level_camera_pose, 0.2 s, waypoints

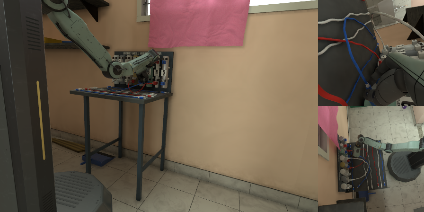R -113 86 1400, 24 81 54, -91 0 41, 0, tips 20 43 148, 22 69 150, 8 54 76, -13 51 68. Base. Camera 887, 1 20 98, 100 -5 0
R472522600524581554409500541000t500500500i500500500m500500500r500500500 B500500500

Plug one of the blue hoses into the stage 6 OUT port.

R472522601t502518494i503482493r500499500
